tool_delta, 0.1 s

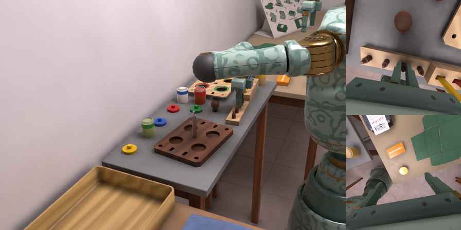R 601 481 1704, 0 100 0, 57 -1 82, 110. L 229 669 1313, -1 100 0, 39 1 92, 13. Base. Camera 705, -3 47 88, 100 5 0

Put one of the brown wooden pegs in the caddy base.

R500500500 L500500500500500500495 B500500500
